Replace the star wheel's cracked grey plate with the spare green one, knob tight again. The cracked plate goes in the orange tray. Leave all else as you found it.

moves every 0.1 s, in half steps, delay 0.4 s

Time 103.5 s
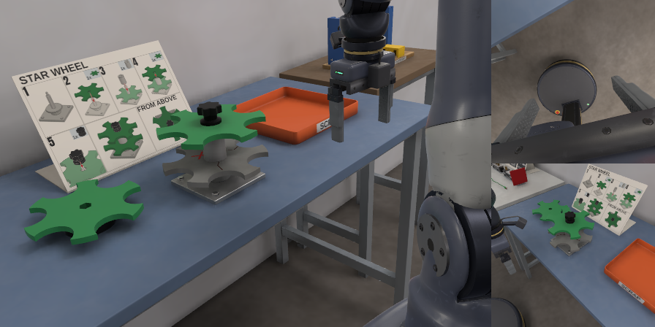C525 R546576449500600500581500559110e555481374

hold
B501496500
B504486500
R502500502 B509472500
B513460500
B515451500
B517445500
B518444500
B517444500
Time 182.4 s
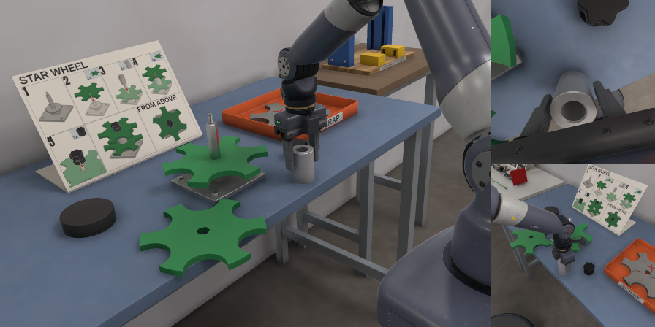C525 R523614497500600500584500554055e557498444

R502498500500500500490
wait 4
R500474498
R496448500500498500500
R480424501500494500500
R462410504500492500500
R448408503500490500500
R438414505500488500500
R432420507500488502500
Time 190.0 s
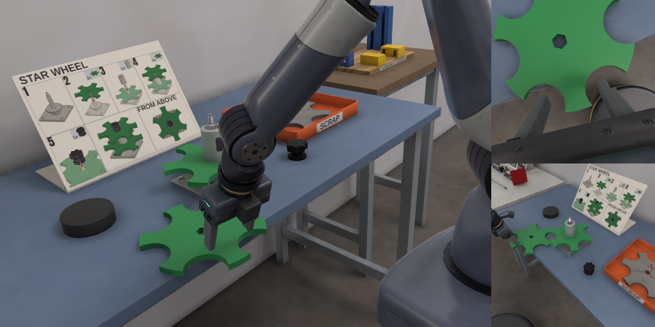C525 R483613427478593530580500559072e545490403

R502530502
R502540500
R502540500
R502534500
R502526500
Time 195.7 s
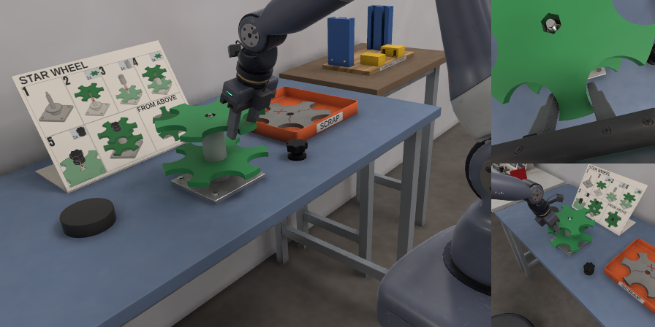C525 R491588485474593527571500570043e559487422

hold
hold
R502498500500498500528
hold
hold
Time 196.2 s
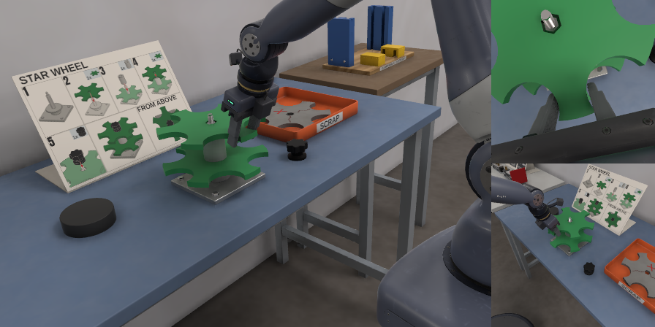C525 R491591485474593527571500570043e558488423

hold
hold
hold
hold
hold
R502474500
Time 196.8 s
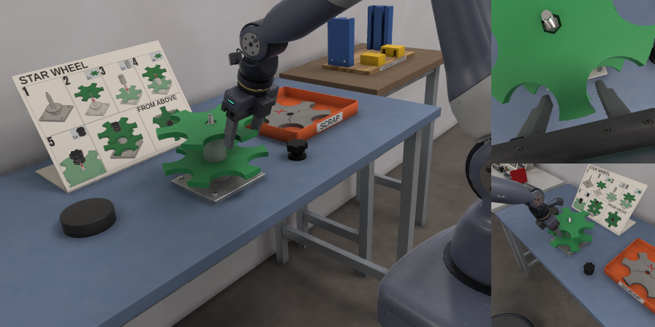C525 R491591485474593527571500571070e558488423

R506450500500502500500
R522442507496504498500
R539454518492508496500
R564474537488512493500
R583494554487512489500
R585512570487514489500
R574526576487514489500
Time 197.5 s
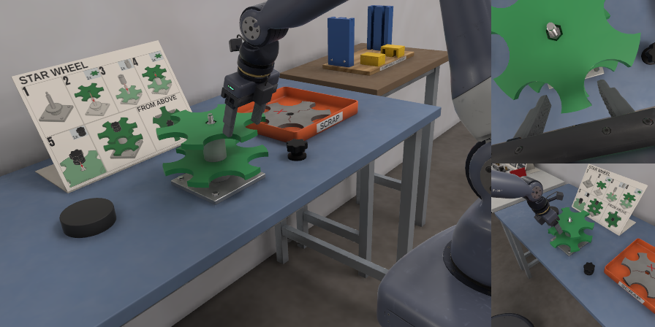C525 R492583485475593526572500570071e562486421

R564538579487514489500
R556546585487516489500
R542554584487516489500
R532562580487514489500
R523570567487512489500
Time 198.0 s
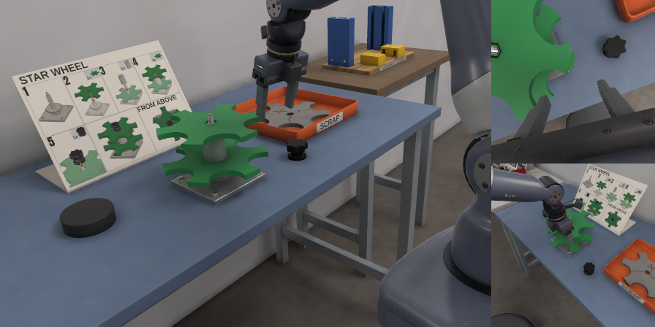C525 R512582500485597517579502561071e565488429

R513570551488512491500
R506560530492510494500
R503544514496506496500
R502520502
hold
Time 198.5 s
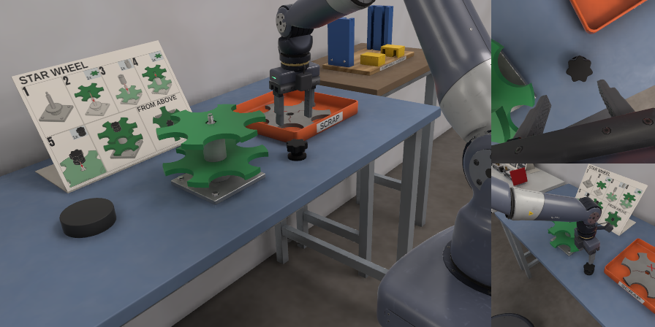C525 R522598522496600504587501549071e559503451

hold
R500498498500500500500
hold
hold
R502502498500494500500
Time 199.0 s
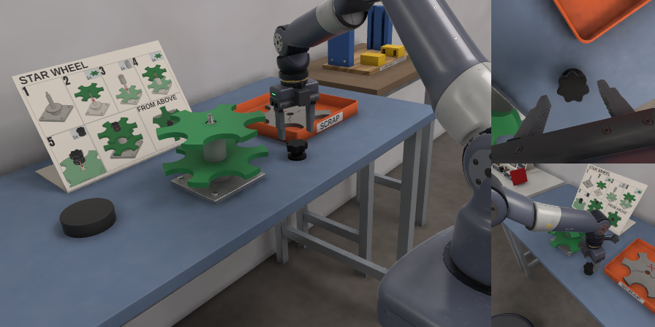C525 R523608526500600500589500545071e557511459

R502506498500486500500
R502512498500478500500
R502518498500474500500
R502532498500478500500
R500544498500488500500
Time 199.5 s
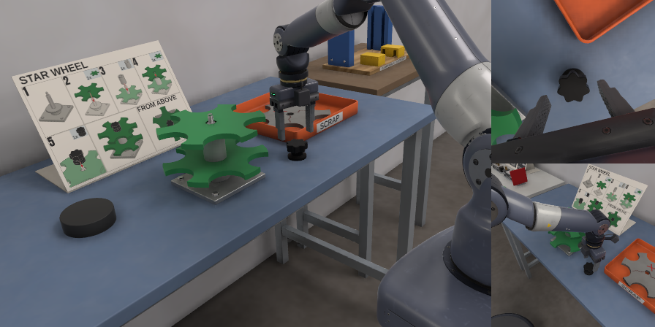C525 R523608526500600500589500546071e557511459

R500544500500494500500
R502534500
R502518498
hold
hold
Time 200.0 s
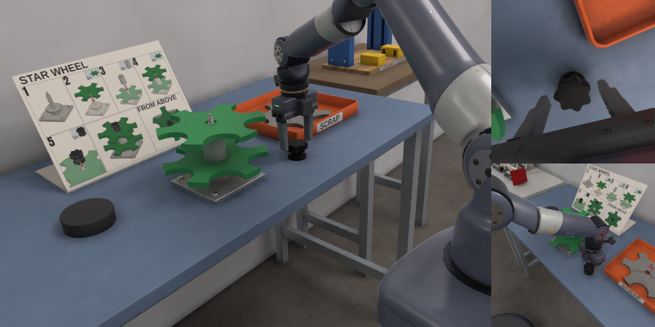C525 R523616526500600500579500562071e555514461

R502498500500500500460
R502498500500500500460
R502498498500500500460
R500498498500500500460
R500498498500500500490
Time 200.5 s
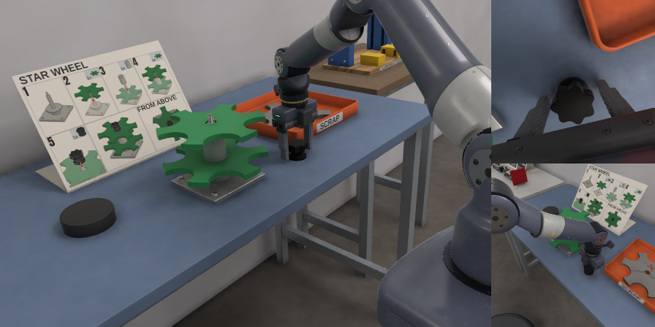C525 R523621526500600500578500563071e555516463

R502498498500500500490
R502498498500500500490
hold
hold
hold
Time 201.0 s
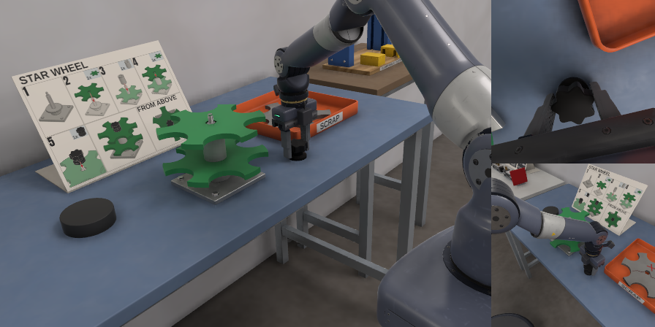C525 R523621526500600500578500563051e555516463

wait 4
R502498496
hold
hold
R500498500
R500494500
R502474498502502502500
R500448498502506502500
R498420496500512500500
R492402496500516500500
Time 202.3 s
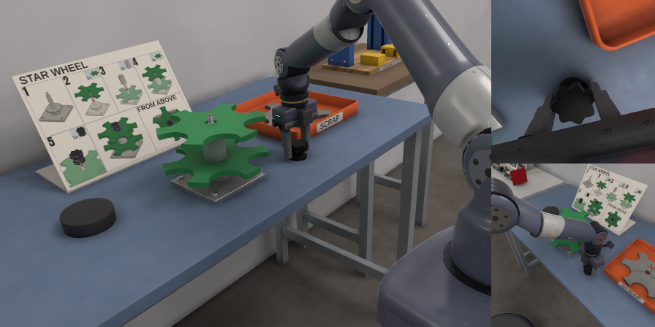C525 R523621526500600500578500563051e555516463

R484394491500520500500
R477396487498520500500
R465402480498520500500
R455408476500520500500
R442418467500520500500
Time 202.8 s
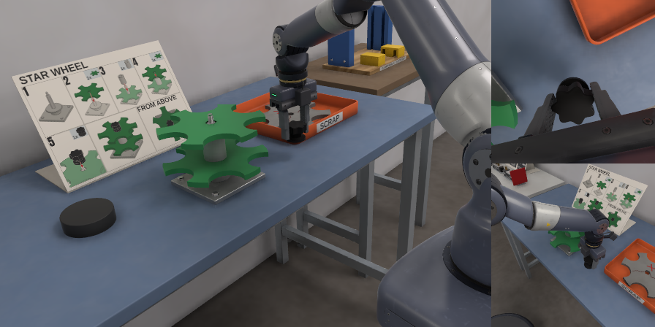C525 R522605526500600501583500556051e557509457

R432430463500520500500
R420446456500520500500
R414462454500520500500
R410480451500520500500
R410492451500520500500
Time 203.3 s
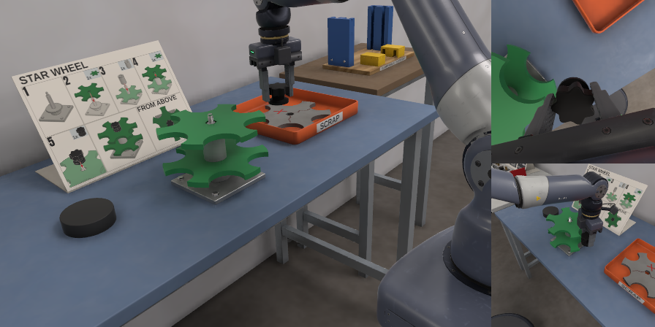C525 R511580520500600500592500539051e555503449

R416506454500518500500
R424516458500518502500
R445520471500514502500
R469518482500508502500
R488512491
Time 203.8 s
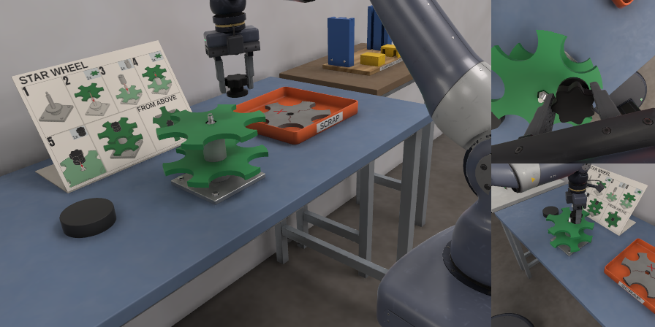C525 R488571508501600500598499521051e544506445

hold
hold
hold
hold
hold
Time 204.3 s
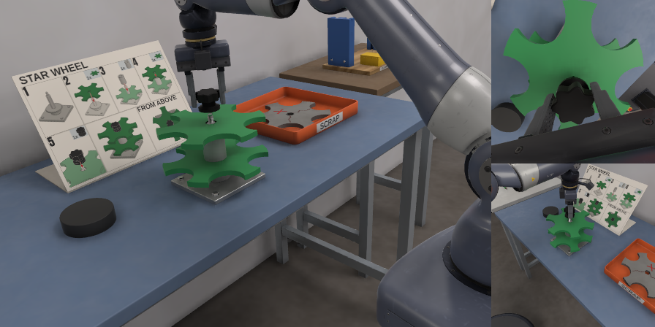C525 R474576501500600500599500511051e536511444

hold
R504498500
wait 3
R502500500
R502504502500502500500
R502506502
R502508500
R502508498
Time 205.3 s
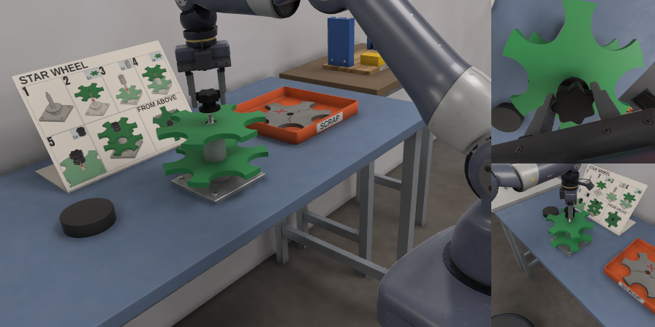C525 R475576501500600500599500511051e537511444

R502508498
R502508500
R502508500
R504508498
R504508498
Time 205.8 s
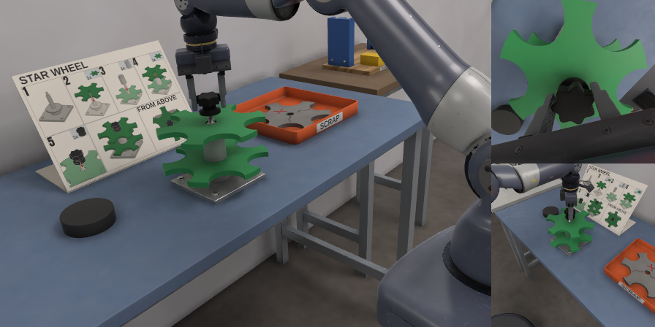C525 R474578502500600500600500510051e536512444

R502508500
R502508500
R502506498
hold
hold
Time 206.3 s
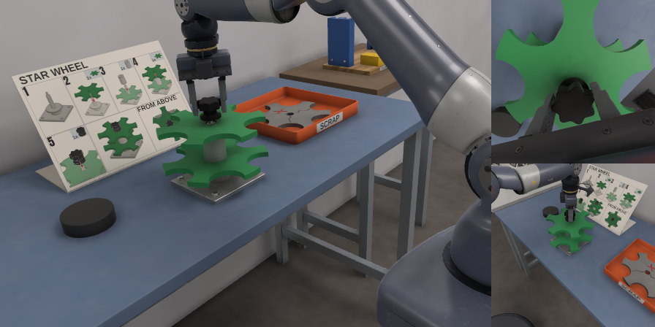C525 R474581502500600500600500510051e536512444

R504500500500540500500
R504500498500580500500
R504500498500598500500
R504500498500598500500
R504500498500598500500
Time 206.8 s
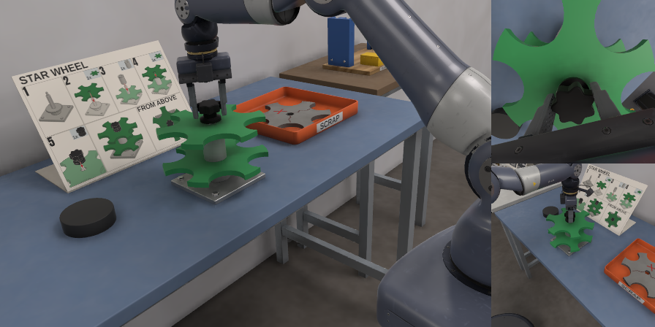C525 R474582502500600500600500510051e536512444

R504500498500598498500
R504500498500598498500
R504500496500596500500
R504500496500596500500
R504500496500598498500
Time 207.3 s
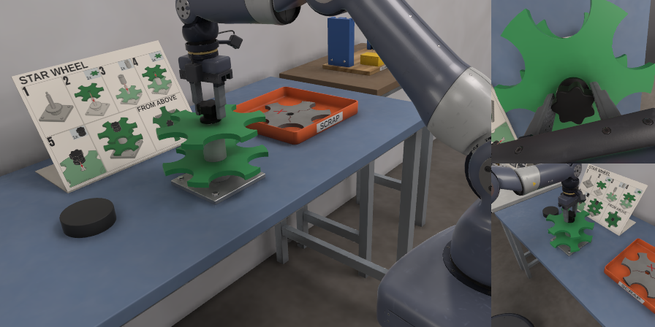C525 R475582502500600500574500433051e536512444

R504500496500598498500
R502500496500592500500
R502500498498558500500
hold
R504500498
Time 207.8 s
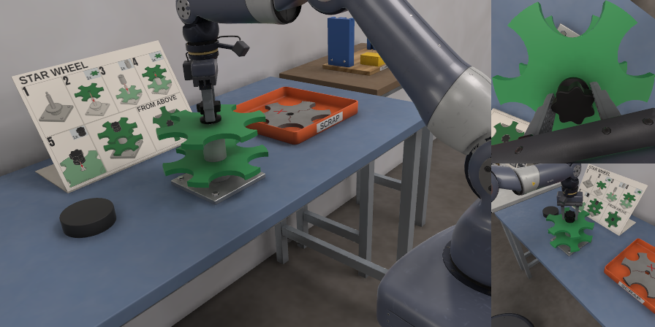C525 R475582501500600500492500400051e536511444

R504500498500500500500
hold
hold
R502498498500500500500
hold
hold
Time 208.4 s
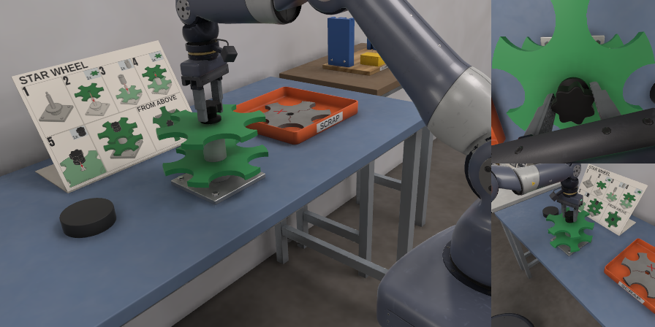C525 R475582501500600500450500414051e536511444

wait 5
R502498498500500500512
hold
hold
hold
hold
R504498500500470500500
R504500500500424500500
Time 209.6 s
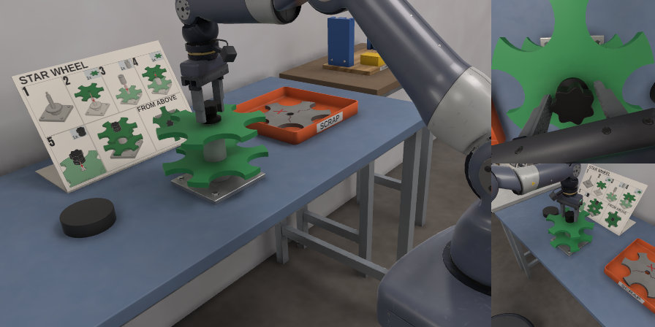C525 R475582501500600500449500414063e536511444

R504500502500396500500
R504498502498390500500
R502498502498390500500
R502498500500390502500
R502498500500388502500
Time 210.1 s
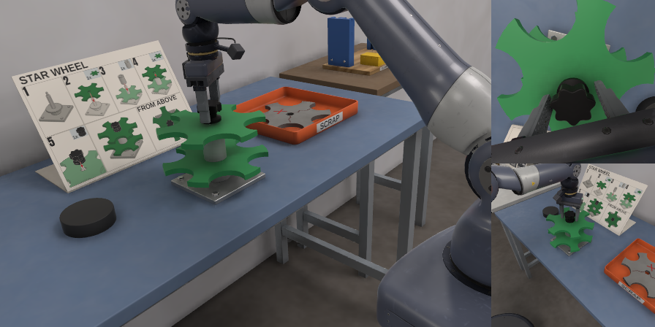C525 R475582501500600500483500401063e536511444

R502498500500390500500
R500500500500388500500
R500498500500388500500
R500496500500390500500
R500498498500390500500
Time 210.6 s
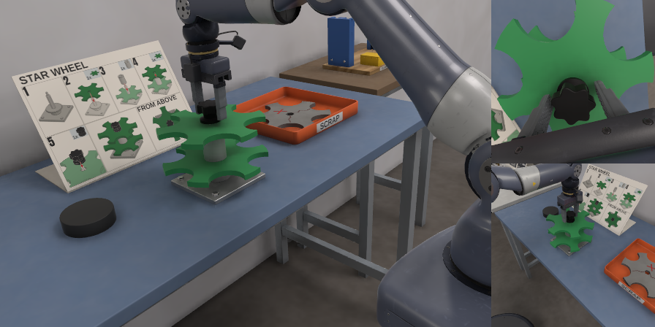C525 R475582502500600500577500436063e536512444

R500498498500390502500
R502498498500390502500
R502498498500388500500
R502498498500390500500
R502498498500388500500
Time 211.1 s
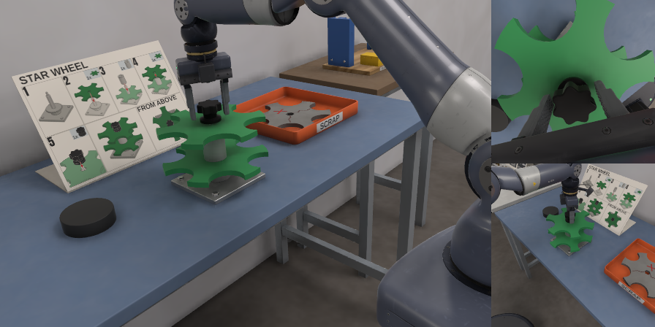C525 R474582502500600500594500534063e536512444

R502498498500388500500
R502498498500390500500
R502498498500390500500
R502498496500388500500
R504498496500388500500
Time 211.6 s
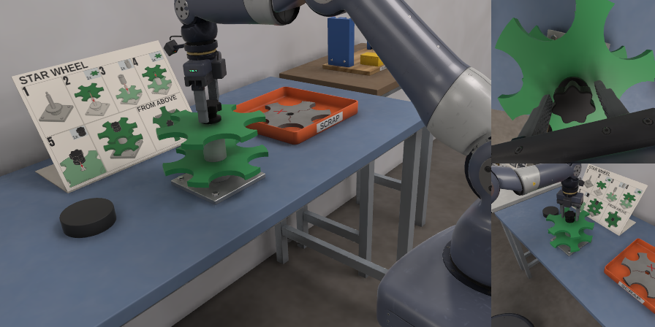C525 R474582501500600500518500598063e536512444

R504498498500390500500
R504498500500388502500
R504498498500388502500
R504498498500390500500
R504498500500390500500
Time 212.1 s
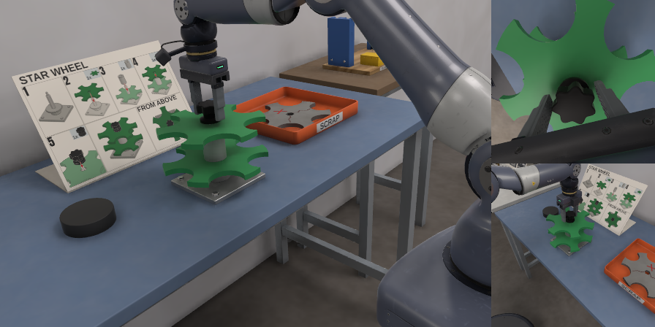C525 R474582501500600500424500566063e536512444

R504498500500390500500
R504498498500418500500
R502498498500462500500
hold
R502498500500500502460
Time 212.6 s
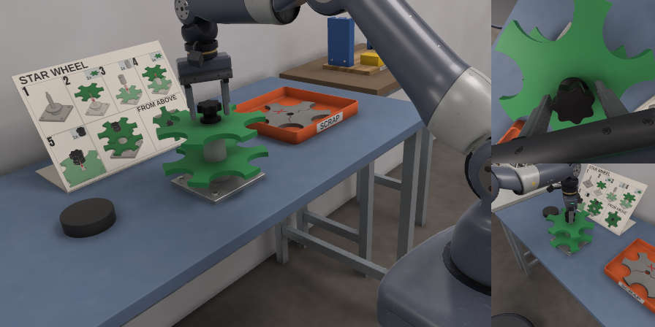C525 R474582501500600500405500468063e536512444

R504498498500500502460
R504498500500500500460
R502498500500500500460
R502498500500502500490
R502498500500530500490
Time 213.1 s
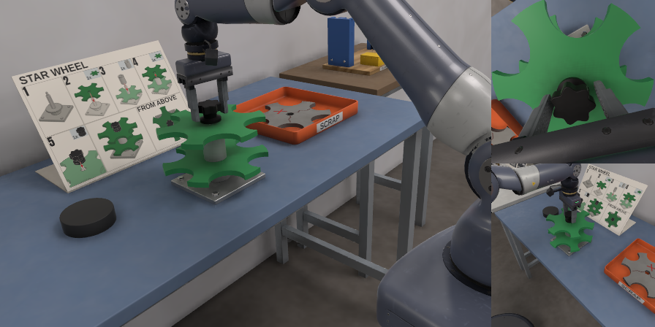C525 R474582501500600500417500444057e536512444

R500498500500574500490
R500498500500602500500
R500498500500610500500
R500498500500612500500
R502498500500612498500
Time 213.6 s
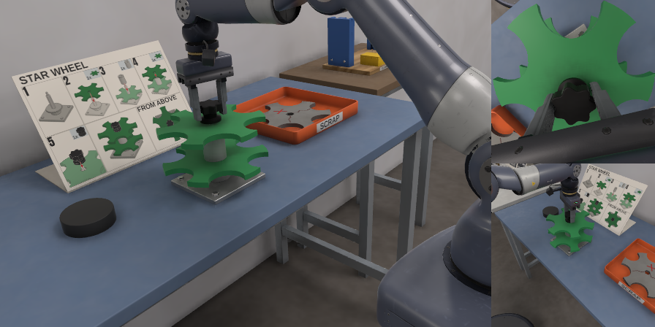C525 R475582501500600499409500458051e536511444

R502498502500612498500
R502498502500610498500
R504498502500612498500
R504498500500610498500
R504498500500612498500
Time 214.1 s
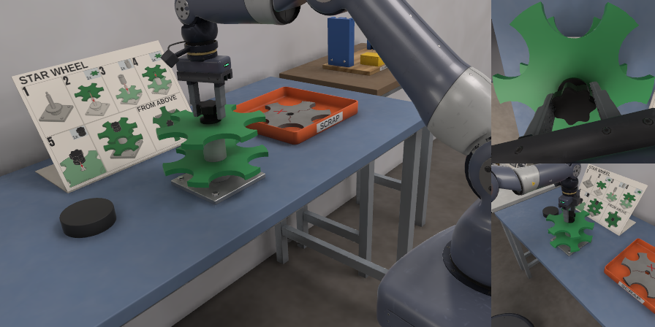C525 R474582501499600500417500556051e536512444

R504498500500612498500
R506498500498612498500
R506498500498610500500
R506498498500610500500
R506498498500612500500
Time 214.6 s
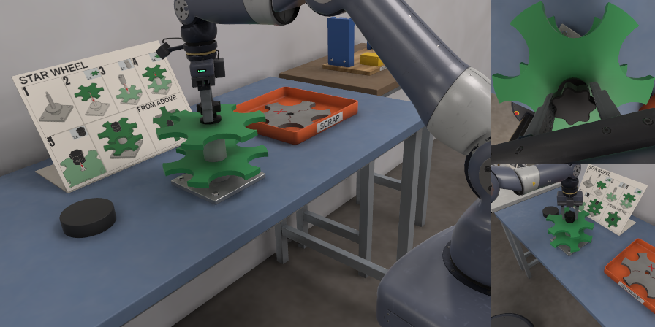C525 R474582501499600501507500600051e536512444

R506498498498610500500
R506498498498612500500
R506498496500612500500
R504498496500612500500
R504498496500610500500
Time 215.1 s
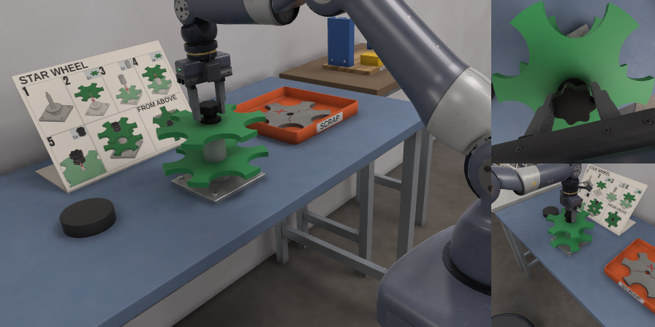C525 R474582502500600500589500545051e536512444

R504498496500612500500
R504498496500612500500
R502498496500610500500
R502498496500610500500
R502498496500610500500
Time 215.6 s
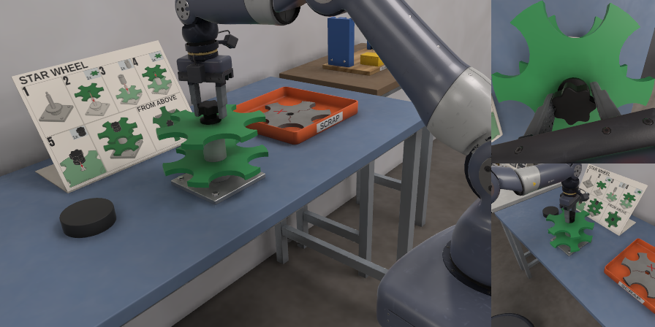C525 R475582502500600500584500446051e536512444

R500498496500612500500
R500498496500610500500
R500498498500582500500
R500498498500536500500
R500496500500510500500
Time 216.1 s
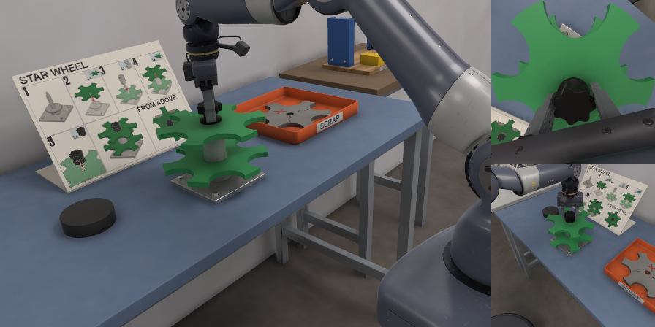C525 R475583501500600500495500400051e536512444

hold
R502498498
hold
hold
hold
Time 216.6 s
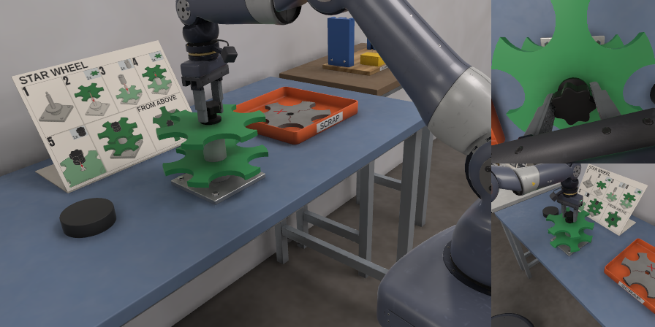C525 R475583501500600500449500414051e536511444

hold
R502498500500500500512
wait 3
R502498498500478500500
R502498500500434500500
R502498500500402500500
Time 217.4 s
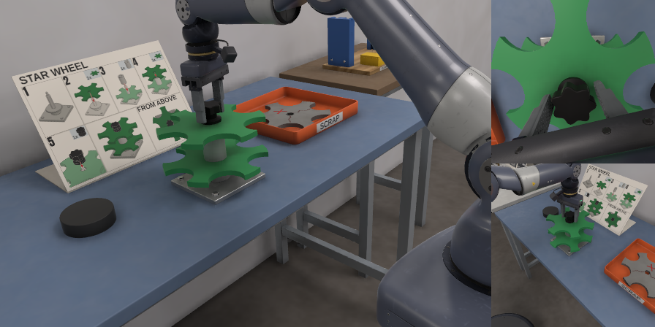C525 R475583501500600500449500414063e536511444

R504498500500390500500
R504498500500388500500
R502498502500388500500
R502498502498390500500
R502498500498390500500
